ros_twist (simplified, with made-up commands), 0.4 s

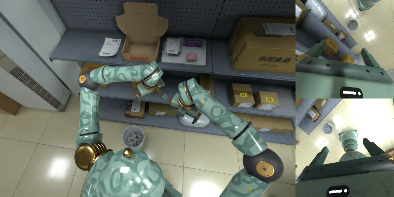R 410 10 1252, 0 0 -100, 0 -100 0, 110. L 420 194 1257, 7 12 -99, -87 50 0, 110. Base. Camera 102 -41 1932, 38 30 -87, 54 -84 -5

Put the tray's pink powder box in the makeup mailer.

right_twist: {linear: {x: 0.001, y: 0.000, z: -0.001}, angular: {x: 0.00, y: 0.00, z: 0.00}}
right_gripper: {position: 0.110}
left_twist: {linear: {x: 0.000, y: 0.000, z: 0.000}, angular: {x: 0.00, y: 0.00, z: 0.00}}
left_gripper: {position: 0.110}
cmd_vel: {linear: {x: 0.055, y: -0.012}, angular: {z: 0.046}}
